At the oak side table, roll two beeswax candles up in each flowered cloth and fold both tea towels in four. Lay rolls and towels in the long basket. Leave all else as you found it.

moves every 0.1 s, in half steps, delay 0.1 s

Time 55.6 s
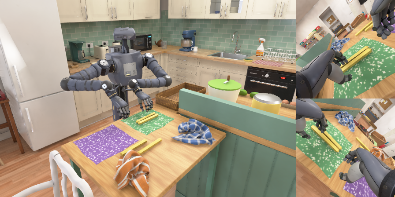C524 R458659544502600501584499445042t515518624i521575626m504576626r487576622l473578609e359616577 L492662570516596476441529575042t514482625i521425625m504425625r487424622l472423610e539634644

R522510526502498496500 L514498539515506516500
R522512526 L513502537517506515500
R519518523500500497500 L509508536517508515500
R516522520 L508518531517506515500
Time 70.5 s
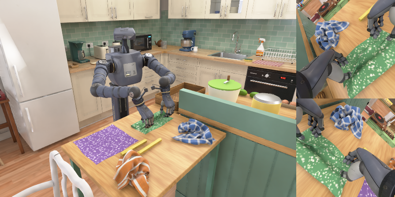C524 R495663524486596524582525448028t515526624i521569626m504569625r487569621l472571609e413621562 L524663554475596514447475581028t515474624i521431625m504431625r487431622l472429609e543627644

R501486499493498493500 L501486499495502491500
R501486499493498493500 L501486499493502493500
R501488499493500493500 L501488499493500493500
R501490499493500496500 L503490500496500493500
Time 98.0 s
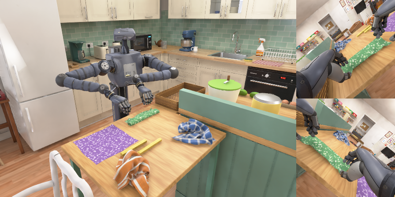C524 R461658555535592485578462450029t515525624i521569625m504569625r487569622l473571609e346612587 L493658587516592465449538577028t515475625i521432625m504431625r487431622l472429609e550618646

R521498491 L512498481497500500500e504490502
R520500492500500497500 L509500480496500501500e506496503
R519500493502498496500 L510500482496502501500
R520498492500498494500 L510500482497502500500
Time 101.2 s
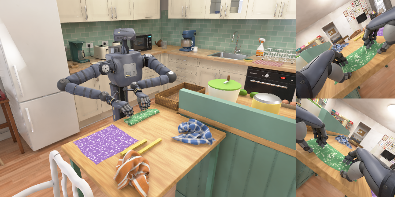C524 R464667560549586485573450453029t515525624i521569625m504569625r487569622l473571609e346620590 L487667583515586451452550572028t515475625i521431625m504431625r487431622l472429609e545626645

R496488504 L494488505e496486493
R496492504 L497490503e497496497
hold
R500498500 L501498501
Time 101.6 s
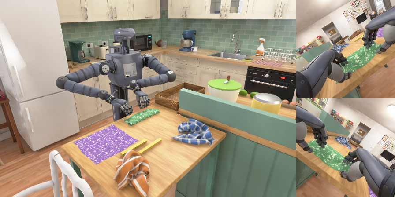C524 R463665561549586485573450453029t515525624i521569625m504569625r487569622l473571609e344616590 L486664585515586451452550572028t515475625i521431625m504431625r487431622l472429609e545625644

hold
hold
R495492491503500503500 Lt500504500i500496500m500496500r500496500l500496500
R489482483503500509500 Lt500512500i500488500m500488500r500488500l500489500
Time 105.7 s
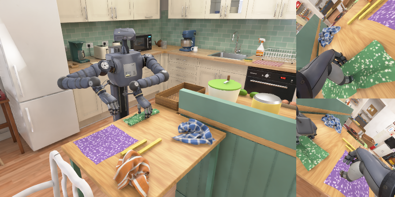C524 R444646528512599492580486441029t515525624i521569625m504569625r487569622l473571609e350615584 L489670558501600500431501572046t515489625i521427625m504427625r487429622l472430609e529621634

Lm501505499r500504499l500501500
Lt500484498i500509498m501505499r500505499l500502500
Lt500484498i499510498l500503500
Lt500483498m500505499r501505499
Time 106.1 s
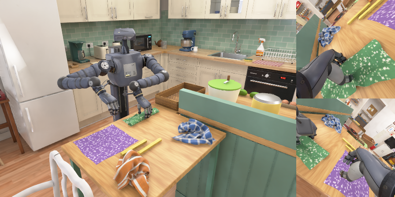C524 R444646528512599492580486441029t515525624i521569625m504569625r487569622l473571609e350615584 L489670558501600500431501572041t516486624i521429625m504430625r487432622l472433609e529621634

Lm500505499r501503499
Li500510498m500505499r501503499
Lt500482497
L501496501l500501500
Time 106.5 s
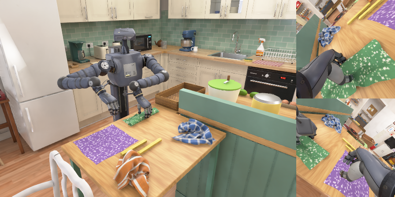C524 R444646528512599492580486441029t515525624i521569625m504569625r487569622l473571609e350615584 L489670558501600500431501572041t516486625i521430625m504431625r488432622l472435609e529621634

L501492501i500510498m500506499
L500484500499498501500
L500478500
L501476501501500501500t500481497
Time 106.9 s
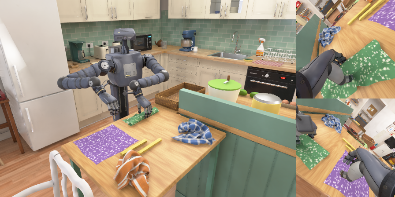C524 R444646528512599492580486441029t515525624i521569625m504569625r487569622l473571609e350615584 L489668558500600499430501572041t516486625i521430626m504431626r488432622l472435609e529620634

L501474501i500510498
L501474501
L501476501e506482500
L503476503499500499500e510476502
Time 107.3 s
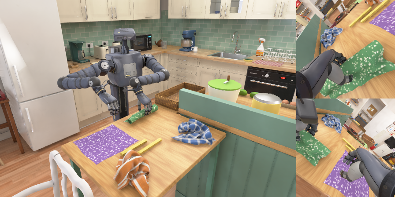C524 R444646528512599492580486441029t515525624i521569625m504569625r487569622l473571609e350615584 L490663558500600500430500572041t516486625i521430626m504431626r488432622l472435609e530618634

L504476504e510474502
L505476506499500499500e511474503
L508476506e511476503
L510478507499500499500e513480505
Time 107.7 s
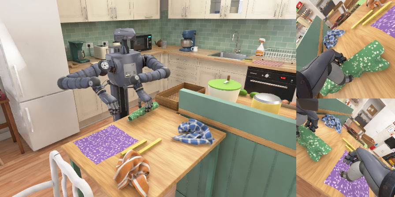C524 R444646528512599492580486441029t515525624i521569625m504569625r487569622l473571609e350615584 L491658559500600499431501572041t516486625i521430626m504431626r488432622l472435609e532612634

L510478507497500497500e514482506
L510480507
L508482506499498499500
L505484506499500499500
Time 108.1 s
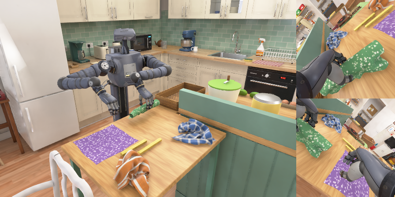C524 R444646528512599492580486441029t515525624i521569625m504569625r487569622l473571609e350616584 L493653561502600497430503572041t516486625i521430626m504431626r488432622l472435609e534608635

L505488506499500499500
L506492503499500499500
hold
hold
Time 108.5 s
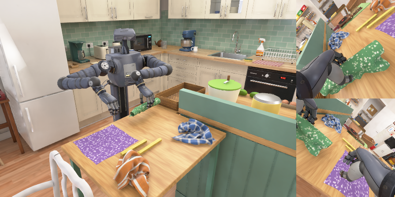C524 R444646528512599492580486441029t515525624i521569625m504569625r487569622l473571609e350616584 L494651561503600496431505572041t516486625i521430626m504431626r488432622l472435609e536607636

hold
hold
hold
L507486507e511480506
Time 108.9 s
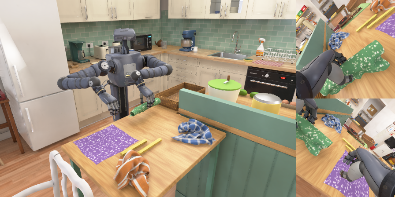C524 R444646528512599492580486441029t515525624i521569625m504569625r487569622l473571609e350616584 L494651561503600496431505572041t516486625i521430626m504431626r488432622l472435609e535607636

L515472516499500499500e518462510
L523460525e525458515
L530452532
L536450538499498499500
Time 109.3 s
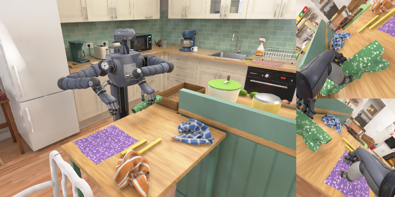C524 R444646528512599492580486441029t515525624i521569625m504569625r487569622l473571609e350615584 L498644565504600495431506572041t516486625i521430626m504431626r488432622l472435609e542599639

L540458542
L545470545
L548484548499500499500
L549492552
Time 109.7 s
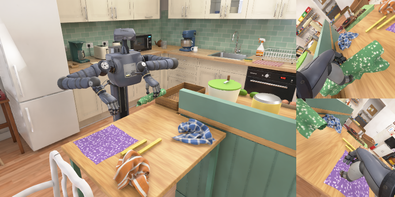C524 R444646528512599492580486441029t515525624i521569625m504569625r487569622l473571609e350616584 L506637573505600495430507571041t516486625i521430626m504431626r488432622l472435609e549597645

L549496552501498499500e549496550
L549496552501498499500e545494551
L548496551e542496554
L548498551e544504558
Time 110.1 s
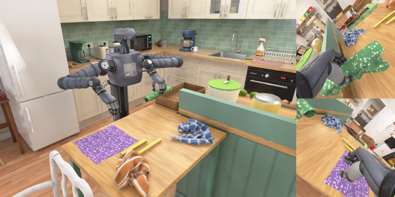C524 R444646528512599492580486441029t515525624i521569625m504569625r487569622l473571609e350616584 L519636586506600494430508570041t516486625i521430626m504431626r488432622l472435609e563597659

L549496552500500500500e539502559
L549498552499498499500e538498563
L549498552
L548496551
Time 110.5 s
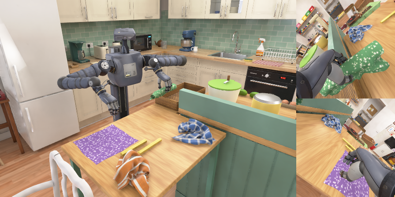C524 R444646528512599492580486441029t515525624i521569625m504569625r487569622l473571609e350615584 L529635596506600493429509570041t516486625i521430626m504431626r488432622l472435609e570597669

L548498551
L549500552
L549498552499500499500
L551498551
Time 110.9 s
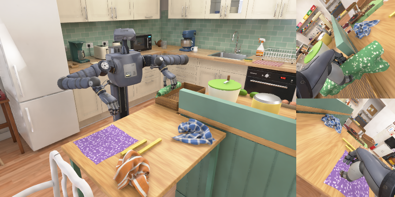C524 R444646528512599492580486441029t515525624i521569625m504569625r487569622l473571609e350616584 L542635608507600493429510570041t516486625i521430626m504431626r488432622l472435609e578599689

L549500550e515500582
L551502548
L552504547500500497500
L555506547
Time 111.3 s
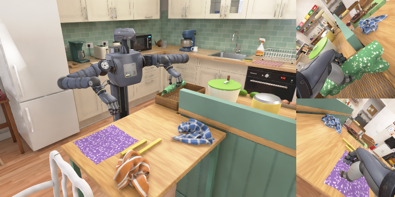C524 R444646528512599492580486441029t515525624i521569625m504569625r487569622l473571609e350615584 L553635619508599492429511570041t516486625i521430626m504431626r488432622l472435609e580600707

L557508543499498499500
L557512540
L554516537497500497500
L546526528496500496500
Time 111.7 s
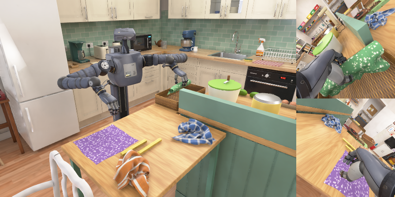C524 R444646528512599492580486441029t515525624i521569625m504569625r487569622l473571609e350615584 L566638628509599491429512569041t516486625i521430626m504431626r488432622l472435609e579603725

L535534519496500496500
L520534509496500496500
L508528503
L503516500499500499500
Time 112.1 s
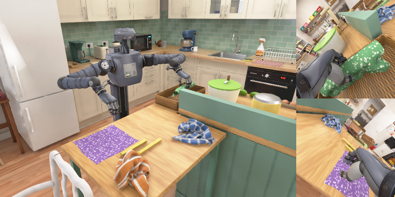C524 R444646528512599492580486441029t515525624i521569625m504569625r487569622l473571609e350615584 L573644631512599488429517569041t516486625i521430626m504431626r488432622l472435609e578605731

hold
hold
hold
hold
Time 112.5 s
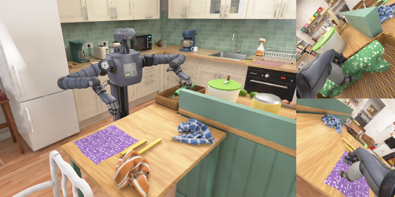C524 R444646528512599492580486441029t515525624i521569625m504569625r487569622l473571609e350615584 L573646631512598488430517569041t516486625i521430626m504431626r488432622l472435609e577606731

hold
hold
hold
hold
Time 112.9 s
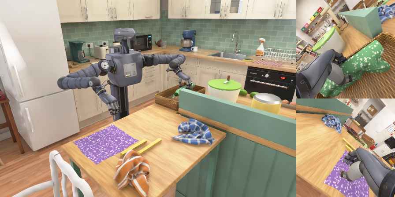C524 R444646528512599492580486441029t515525624i521569625m504569625r487569622l473571609e350615584 L573646631512598488429517569041t516486625i521430626m504431626r488432622l472435609e577606731

L501502499497500497500
L504508496496500496500
L507514493493500493500
L509518492492500491500
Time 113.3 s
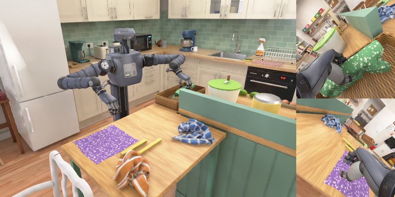C524 R444646528512599492580486441029t515525624i521569625m504569625r487569622l473571609e350615584 L574648631515598485430521568041t516486625i521430626m504431626r488432622l472435609e577607731

L507522493492500491500
L506522495490502490500
L503524497492500491500
L501524499493500493500
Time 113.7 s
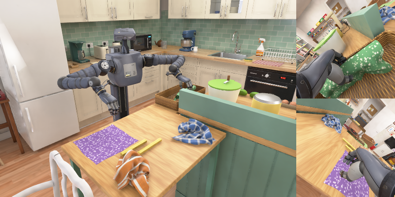C524 R444646528512599492580486441029t515525624i521569625m504569625r487569622l473571609e350615584 L576652629521596479432529567041t516486625i521430626m504431626r488432622l472435609e577609732

L500524500493500493500
L497524503493500493500i499510498
L496524504495500494500
L494524505496500496500l501501500
